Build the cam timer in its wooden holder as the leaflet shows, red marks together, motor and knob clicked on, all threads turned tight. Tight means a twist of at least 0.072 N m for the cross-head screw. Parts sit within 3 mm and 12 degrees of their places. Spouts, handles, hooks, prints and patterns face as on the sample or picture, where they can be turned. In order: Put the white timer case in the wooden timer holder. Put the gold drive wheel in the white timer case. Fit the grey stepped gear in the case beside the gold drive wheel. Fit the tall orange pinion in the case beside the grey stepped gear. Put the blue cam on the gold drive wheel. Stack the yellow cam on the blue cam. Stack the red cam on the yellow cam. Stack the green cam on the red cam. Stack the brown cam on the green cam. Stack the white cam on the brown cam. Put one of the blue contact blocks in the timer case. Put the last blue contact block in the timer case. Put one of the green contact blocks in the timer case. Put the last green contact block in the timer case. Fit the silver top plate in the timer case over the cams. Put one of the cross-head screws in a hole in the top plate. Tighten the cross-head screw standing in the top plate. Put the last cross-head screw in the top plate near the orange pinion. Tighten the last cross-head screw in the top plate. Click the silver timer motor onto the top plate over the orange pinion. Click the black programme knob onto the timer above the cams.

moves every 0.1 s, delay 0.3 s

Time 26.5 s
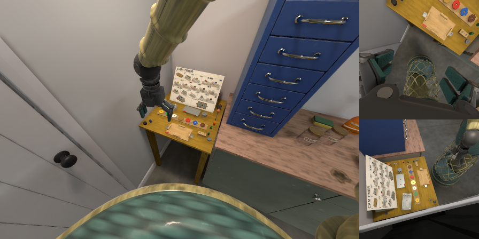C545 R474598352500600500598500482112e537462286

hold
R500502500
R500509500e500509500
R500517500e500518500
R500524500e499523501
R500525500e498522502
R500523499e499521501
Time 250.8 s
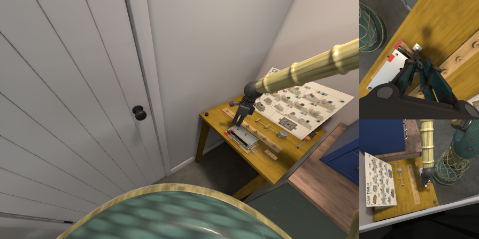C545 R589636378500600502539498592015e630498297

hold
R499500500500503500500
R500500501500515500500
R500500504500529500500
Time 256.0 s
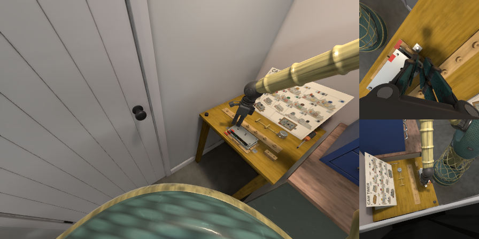C545 R589636378500600502539498592015e631498297

hold
hold
R500500500500500500493
hold
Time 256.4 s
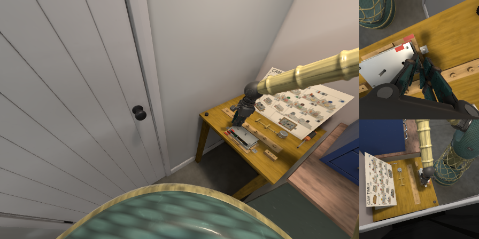C545 R588636377499600502514498599015e634501296

hold
R499500500
R499500501500503500500
R499500502500514500500
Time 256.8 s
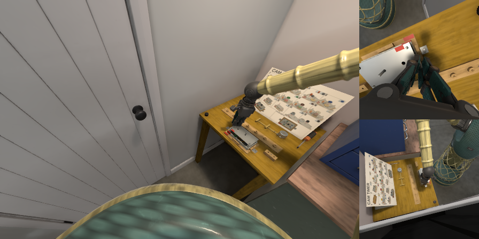C545 R588636377499600502513498599009e634501296

R500500504500528500500
R501500505500543500500e475484508
R503500506500553500500e468481510
R504500505500556500500e462479511
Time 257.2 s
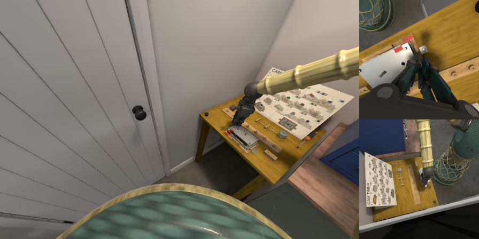C545 R588636377499600502528498596009e630498297

R505500504500557500500e460479511
R506500502500557500500e459481510
R507500501500557499500e458483510
R507500500500557499500
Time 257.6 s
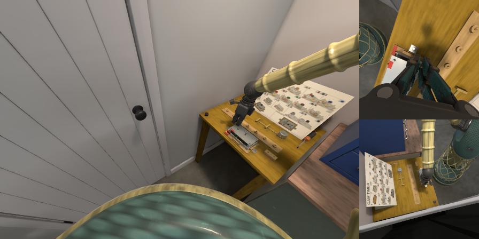C545 R590636380500600502587499549009e616490302

R507500498500557499500
R506500497500557500500
R505500496500557500500
R504500494500557499500e460493508
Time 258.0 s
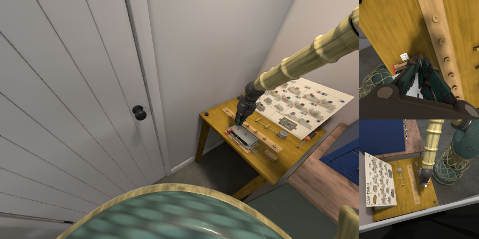C545 R593636379502600501590499456009e598483306

R503500493500557499500
R501500493500557500500
R500500493500557500500
R498500493499557500500
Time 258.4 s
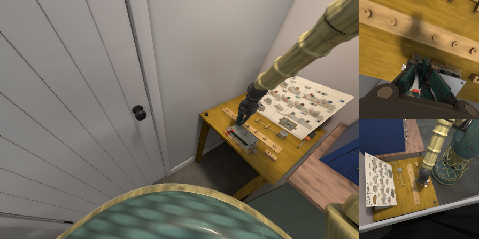C545 R595636378502600500535499406009e581480310

R497500493499556500500
R495500494500556499500e459504508
R494500495500555499500e459506508
R495500496500547500500
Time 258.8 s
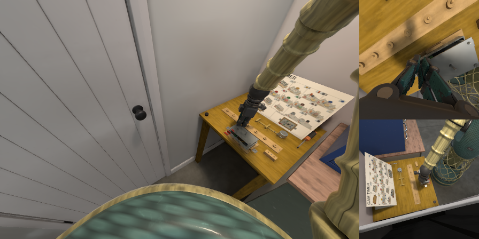C545 R595636375501600499451499413009e564480314

R495500498500537500506
R497499499500520500500
R498499500499506500500
hold
